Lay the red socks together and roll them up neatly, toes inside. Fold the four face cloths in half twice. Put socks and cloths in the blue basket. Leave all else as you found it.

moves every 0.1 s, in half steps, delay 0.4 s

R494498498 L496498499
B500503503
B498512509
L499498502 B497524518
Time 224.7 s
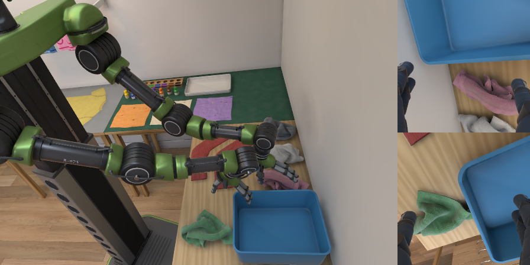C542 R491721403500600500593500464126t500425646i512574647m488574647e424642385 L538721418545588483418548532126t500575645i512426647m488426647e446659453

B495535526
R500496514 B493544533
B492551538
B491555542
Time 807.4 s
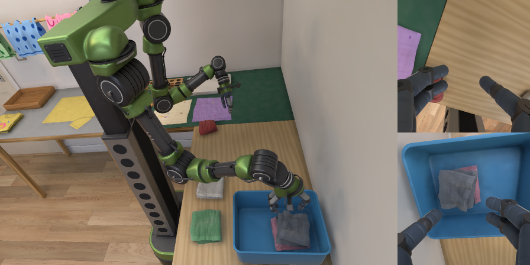C542 R538706377504600499400504508059t500461645i512537646m488537646e447683414 L497716538502600493526493404042t500530645i512471647m488471647e413687532

L500496500
hold
hold
hold
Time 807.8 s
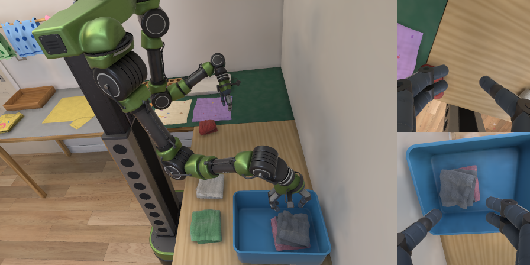C542 R538703377504600499400504508059t500461645i512537646m488537646e447679415 L497713538502600493526493404042t500530645i512471647m488471647e412682532

B499498500
B497495500
B496494500
B496493500
B496492500
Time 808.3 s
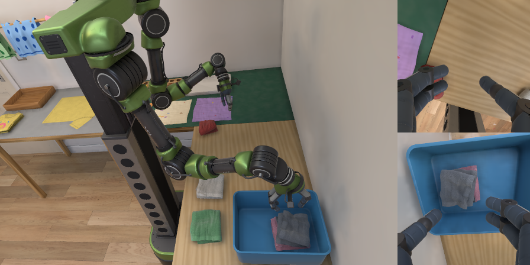C542 R538703377504600499400504508059t500461645i512537646m488537646e447679415 L497713538502600493526493404042t500530645i512471647m488471647e413682532

B495491500
B495492500
B496493500
B497494500
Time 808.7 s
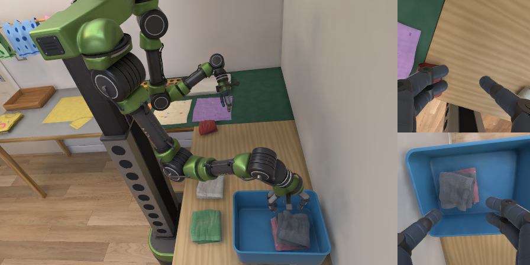C542 R537703375504600499400504508059t500461645i512537646m488537646e445679412 L495713536502600493526493404042t500530645i512471647m488471647e411682530

B497495500
B498496500
hold
hold
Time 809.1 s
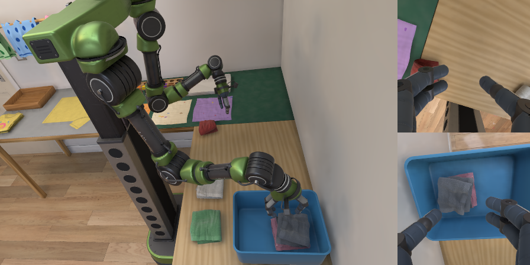C542 R534703371504600499400504508059t500461645i512537646m488537646e443679409 L493713532502600493526493404042t500530645i512471647m488471647e409682526

hold
hold
hold
hold
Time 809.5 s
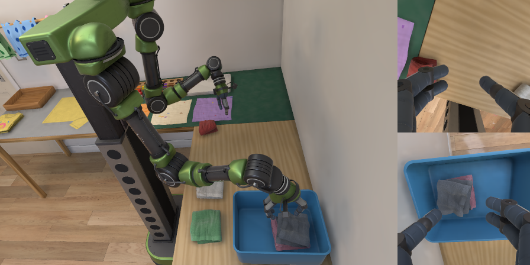C542 R533703369504600499400504508059t500461645i512537646m488537646e442679407 L492713531502600493526493404042t500530645i512471647m488471647e408682525

hold
hold
hold
hold
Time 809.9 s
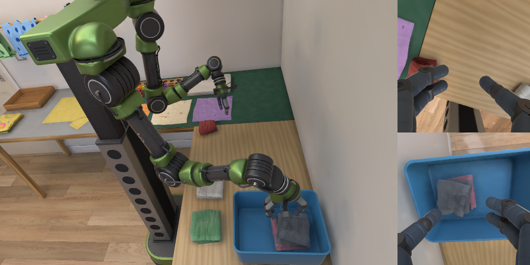C542 R534703370504600499400504508059t500461645i512537646m488537646e442679407 L492713531502600493526493404042t500530645i512471647m488471647e408682525

hold
hold
hold
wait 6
B492500500
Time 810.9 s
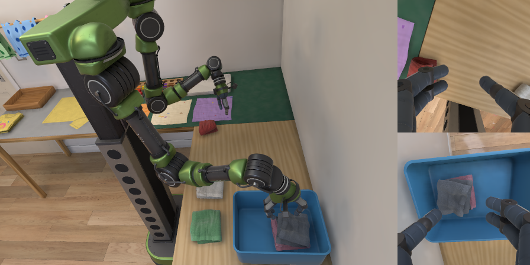C542 R534703370504600499400504508059t500461645i512537646m488537646e442679407 L492713531502600493526493404042t500530645i512471647m488471647e408682525

B477500500
B463500500
B457500500
B460500500
B473500500
B490498500
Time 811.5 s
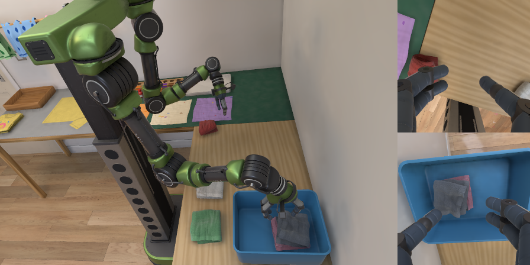C542 R529704370503600499400503508059t500461645i512537646m488537646e438679408 L488714531501600493526493404042t500530645i512471647m488471647e403682525

B501489500
B504474501
B502461501
B500453501
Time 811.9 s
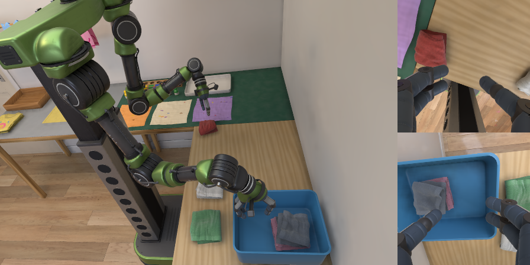C542 R509701371505600499400505508059t500461645i512537646m488537646e421679409 L468712533503600493526492404042t500530645i512471647m488471647e387682526

B499453500
B498459500
B499472500
B500488500
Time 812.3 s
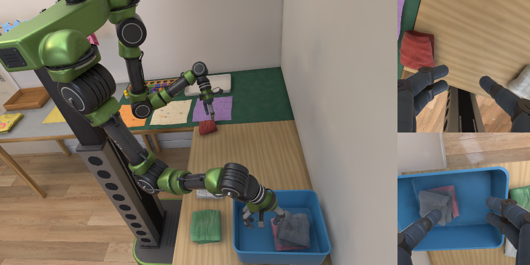C542 R515703360503600499400503507059t500461645i512537646m488537646e422679399 L473714521501600493527492404042t500530645i512471647m488471647e387682517

hold
hold
hold
hold
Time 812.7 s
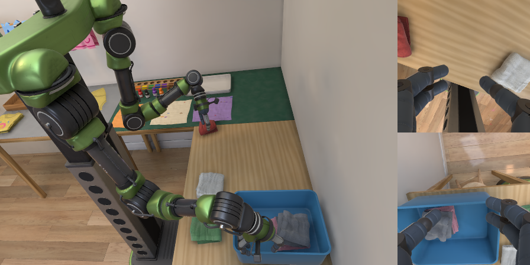C542 R510703341504600500400504508059t500461645i512537646m488537646e420679381 L468712502502600494527493404042t500530645i512471647m488471647e385682499

hold
hold
hold
hold
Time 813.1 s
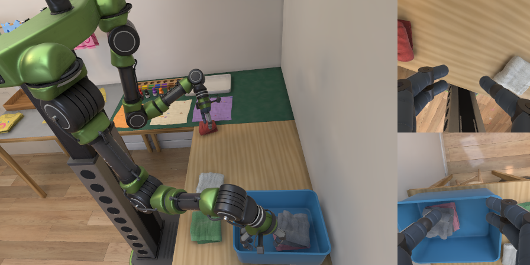C542 R512702345504600499400504507059t500461645i512537646m488537646e420679382 L470713506502600492527492404042t500530645i512471647m488471647e386682499

hold
hold
hold
hold
